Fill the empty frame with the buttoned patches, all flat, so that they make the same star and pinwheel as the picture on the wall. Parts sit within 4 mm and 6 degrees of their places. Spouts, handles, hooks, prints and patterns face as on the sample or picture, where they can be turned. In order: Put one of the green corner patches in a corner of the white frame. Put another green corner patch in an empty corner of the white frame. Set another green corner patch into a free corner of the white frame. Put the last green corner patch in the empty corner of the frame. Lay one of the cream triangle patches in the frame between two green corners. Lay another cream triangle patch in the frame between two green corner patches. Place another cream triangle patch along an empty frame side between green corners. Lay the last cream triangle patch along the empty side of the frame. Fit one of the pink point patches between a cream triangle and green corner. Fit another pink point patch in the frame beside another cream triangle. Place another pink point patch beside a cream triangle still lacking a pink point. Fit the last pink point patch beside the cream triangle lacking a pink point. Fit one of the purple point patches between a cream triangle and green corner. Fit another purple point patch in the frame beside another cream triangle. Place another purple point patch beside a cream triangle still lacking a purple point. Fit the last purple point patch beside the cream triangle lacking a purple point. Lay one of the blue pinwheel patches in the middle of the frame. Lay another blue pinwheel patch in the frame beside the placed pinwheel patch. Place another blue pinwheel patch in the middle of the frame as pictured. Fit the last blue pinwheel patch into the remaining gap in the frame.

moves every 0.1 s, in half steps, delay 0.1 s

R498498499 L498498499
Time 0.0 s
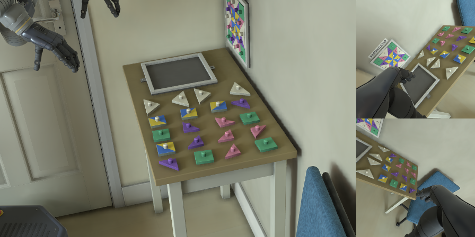C533 R396673598500600500600500491096t515488623i521606624m504606625r487607622l472604602e326670637 L415674695500600500400500509096t515512623i521394624m504394625r487393622l472396602e357658642

Lm500502500
Li498500500m500519499r500511501l500502501
Li496500500m500544485r500542494l502524507
Li495500500m501554462r502563467l506554496
Lm502539457r503549448l507560467
Li498500500m501516471l504536455
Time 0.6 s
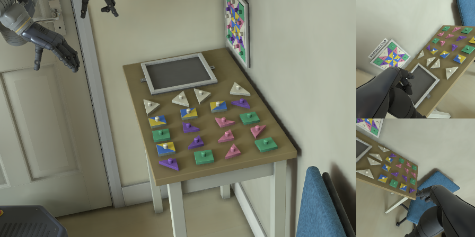C533 R396672598500600500600500491096t515488623i521606624m504606625r487607622l472604602e327670637 L415674695500600500400500509076t515512623i517395624m505449598r489452600l476440604e357658642

Lm501503489l501509467
Lm501501494l500499488
Lm500500495r500499495l501500495
Ll501499496 B502498501
Lm500500499l500499497 B506494503
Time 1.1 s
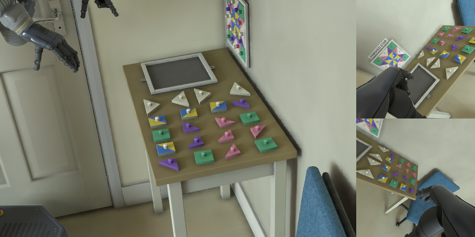C533 R396672598500600500600500491096t515488623i521606624m504606625r487607622l472604602e327670637 L415674695500600500400500509072t515512623i515394624m506457575r490460568l479462561e357658642

B513488507
B520481510
B526475513
B532470516
B537466518
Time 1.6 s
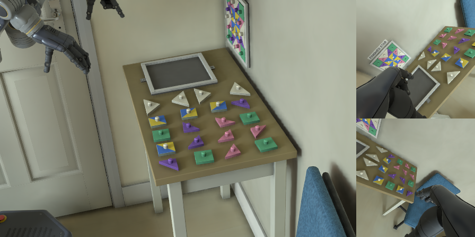C533 R406672592500600500600500495096t515488623i521606624m504606625r487607622l472604602e334670630 L422674690500600500400500505072t515512623i515394624m506457574r490460566l479461559e364658636

B541462520
B544459522
R496500499 B548457524
B550455525
B551454526
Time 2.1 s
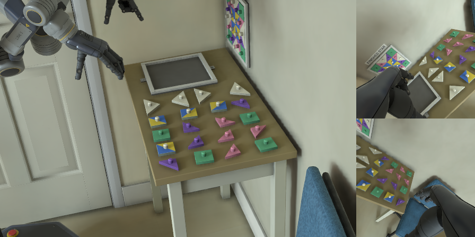C533 R432672579500600500600500503096t515488623i521606624m504606625r487607622l472604602e356670611 L440674677500600500400500497072t515512623i515394624m506457574r490460566l479461559e386658620

B551454526
B550454525
B548455524
B546458523
B543461521
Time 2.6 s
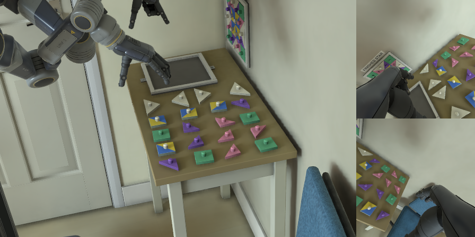C533 R463673566500600500599500513096t515488623i521606624m504606625r487607622l472604602e384670591 L462674665500600500401500487072t515512623i515394624m506457574r490460566l479461559e414658603

B539465519
B534469517
B528474515
B522479512
B516484508
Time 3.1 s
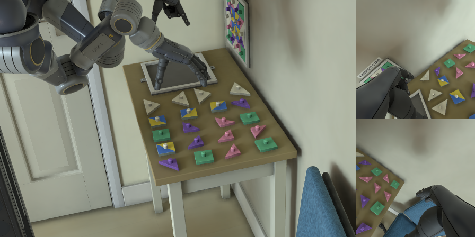C533 R486673559500600500598500520096t515488623i521606624m504606625r487607622l472604602e406670579 L478674658500600500402500480072t515512623i515394624m506457574r490460566l479461559e435658592

B510490505
hold
hold
hold
hold
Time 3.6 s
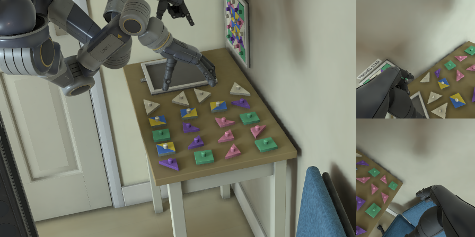C533 R489673558500600500598500521096t515488623i521606624m504606625r487607622l472604602e412670576 L480674657500600500402500479072t515512623i515394624m506457574r490460566l479461559e440658589

L501500498
hold
hold
hold
hold
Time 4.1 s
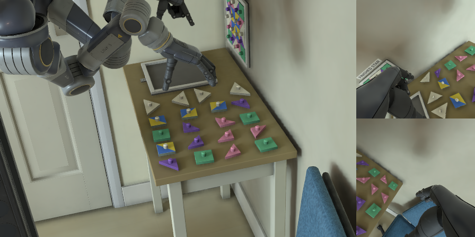C533 R490673558500600500598500521096t515488623i521606624m504606625r487607622l472604602e412670576 L480674657500600500402500479072t515512623i515394624m506457574r490460566l479461559e440658590

hold
Le507474486
Le514448473
Le514438473
Le511436474
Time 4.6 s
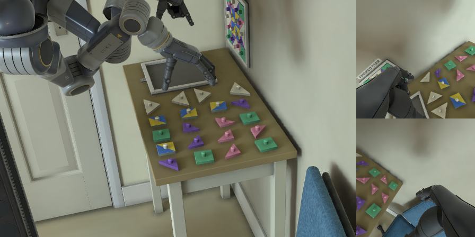C533 R490673559500600500598500521096t515488623i521606624m504606625r487607622l472604602e412670576 L480674657500600500402500479072t515512623i515394624m506457575r490460566l479461559e441652587

L498498499e510434478
Lt500498501i500502501e507436479
R496502492 L492502497t500490502i500510502e503456486
R495504485 L484506496t500488501i500512501
R491508473 L474510497t500487501i500510500
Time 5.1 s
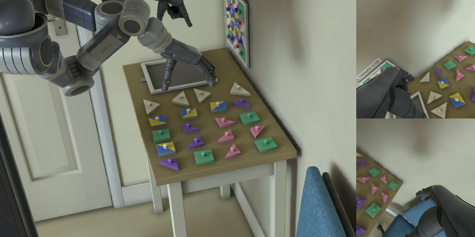C533 R489673558500600500598500521096t515488623i521606624m504606625r487607622l472604602e412670576 L479674657500600500402500479063t515507624i515403626m506457575r490460566l479461559e444636581

R484512460 L466516494t500492500i500506497
R480518444 L460520494i500509488
R478524431 L458520493t500499497i500505492
R476526425 L458520493t500495493i500503492
R474526425e516516480 L460520494t500495492i500502495e493510495
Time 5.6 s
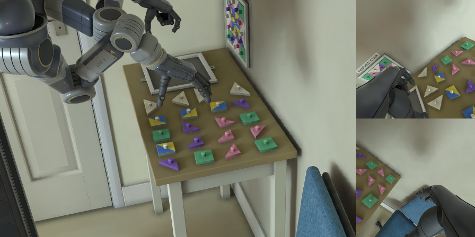C533 R485678544500600500598500521096t515488623i521606624m504606625r487607622l472604602e414674572 L470679655500600500402500479044t515495624i515416617m506457575r490460566l479461559e442640579

R476526425e520514480 L460520494e493508495
R476526425e524516475 L459522496t500496492i500501498e493512495
R474526425e527518472 L459522496t500497499i500503499m500500499
R474526425e532516471 L460520494t500500499i500500499m500500499
R476526425e535514468 L458520493t499500500i500501500
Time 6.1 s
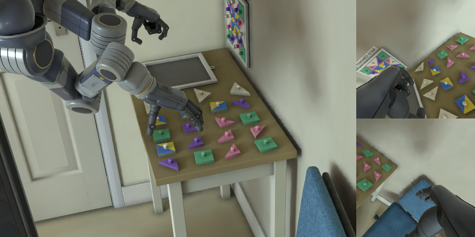C533 R479685523500600500598500521096t515488623i521606624m504606625r487607622l472604602e419679565 L459685654500600500402500479035t516488614i515420612m506457574r490460566l479461559e440643578

R476526425 L458520493t500496499i500503500m500500499r500500499l500500499
R478522437 L460520494t500499496i500499500m500500501r499500500l501500500
R483516452 L461520497m500500501r500500501
R488512468 L467516497r500500501l500500501
R492506480 L477510498
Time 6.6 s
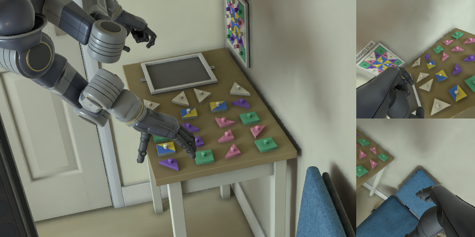C533 R474691506500600500598500521096t515488623i521606624m504606625r487607622l472604602e427683556 L449691653500600500402500479034t515487611i515419611m506457574r490460566l479461559e438648578

R495502492 L487506500
hold
R498500499
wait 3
R497498501
hold
R496498501 L496498501
hold
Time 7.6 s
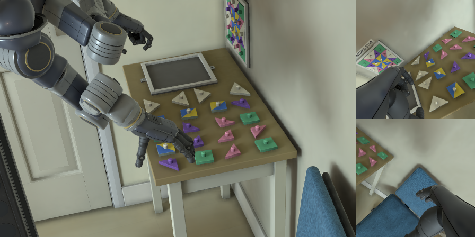C533 R473692505500600500598500521096t515488623i521606624m504606625r487607622l472604602e428684554 L447692652500600500402500479035t515487610i515419611m506457574r490460566l478461560e437649578

hold
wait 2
L499496504501498498500
L500490513504496495500
L500484523506494494500
L501476532507494492500e507518522
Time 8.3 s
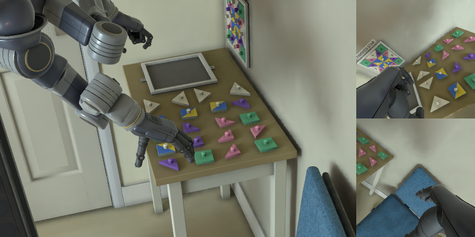C533 R473692505500600500598500521096t515488623i521606624m504606625r487607622l472604602e428684554 L447691654501600501403502478035t515487610i515419611m506457574r490460566l478461560e438649579

L500468542510492489500e508528531
L498460548514490486500e507530534
L496452552517488483500e505534540
L496444554519488481500e503536546
L491438554519490481500e504542554
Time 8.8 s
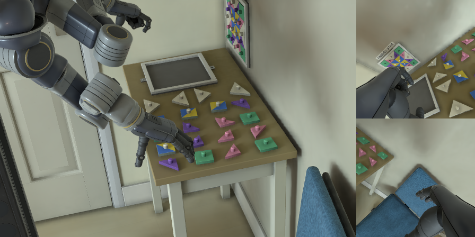C533 R473692505500600500598500521096t515488623i521606624m504606625r487607622l472604602e428684554 L447681666512598513406515471035t515487610i515419611m506457574r490460566l478461560e440656587

L488434551521492482500e497546561
L486432546525494484500e490550562
L486430538527498484500e483552566
L485432524526502486500e475554570
L485438512525506490500e467554569
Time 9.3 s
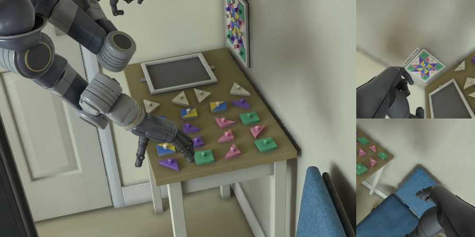C533 R473692505500600500598500521096t515488623i521606624m504606625r487607622l472604602e428684554 L445663680525590535412536470035t515487610i515419611m506457574r490460566l478461560e439669605

L487448500524510494500e459554568
L493456489521514495500e454548564
L504462484515514495500e457538559
L514460486509512493500e468524554
L521454488506510489500e477512551
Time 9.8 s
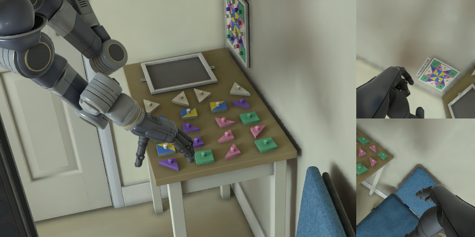C533 R473692505500600500598500521096t515488623i521606624m504606625r487607622l472604602e428684554 L444649680535580549412546487035t515487610i515419611m506457574r490460566l478461560e428681623

L527452491504508489500e482506551
L527454489502508488500e481504553
L528458487502508490500e481502553
L528464482501508492500e477500553
L527472478498510495500e473500552
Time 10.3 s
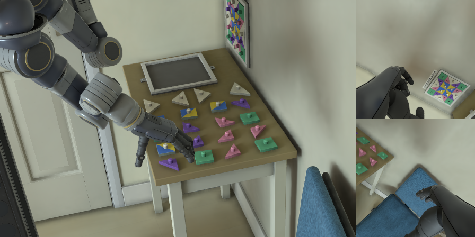C533 R473692505500600500598500521096t515488623i521606624m504606625r487607622l472604602e428684554 L452637677545575549416554496035t515487610i515419611m506457574r490460566l478461560e423683638

L525482477496510499500e469498551
L524490475495508502500e466500547
L522500474492508504500e462500546
L520510473491508507500e460500545
L516520474490506511500e459498543
